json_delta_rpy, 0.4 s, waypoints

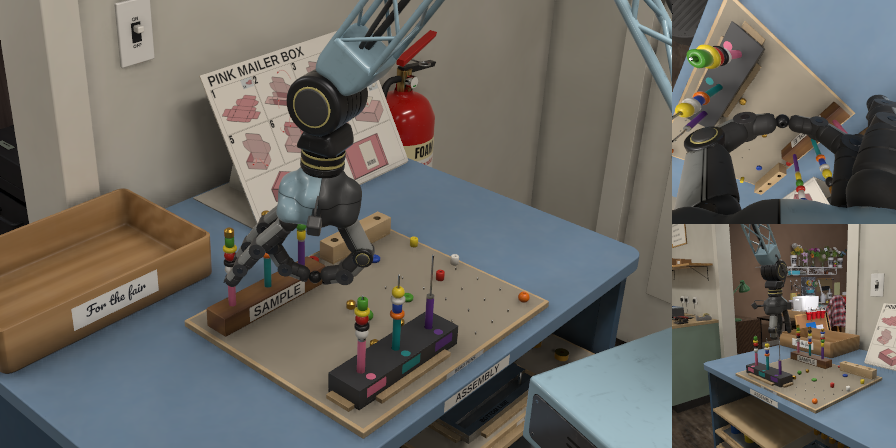R 639 238 148, 4 5 -100, 58 81 7, 14, tips 0 -22 157, 30 111 167, 0 16 160, -30 111 167. Camera -453 796 919, 77 -42 -49, -47 -88 1

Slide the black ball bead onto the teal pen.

{"arm": {"position": {"x": -58.9, "y": -72.1, "z": 49.4}, "rotation": {"roll": -0.3, "pitch": 0.3, "yaw": -28.7}, "grip": 0.00, "thumb": {"thumb_x": 0.0, "thumb_y": 1.6, "thumb_z": -0.5}, "index": {"index_x": 0.0, "index_y": 0.1, "index_z": -0.1}, "middle": {"middle_x": 0.0, "middle_y": -2.6, "middle_z": -1.0}, "ring": {"ring_x": 0.0, "ring_y": -0.3, "ring_z": 0.2}}}
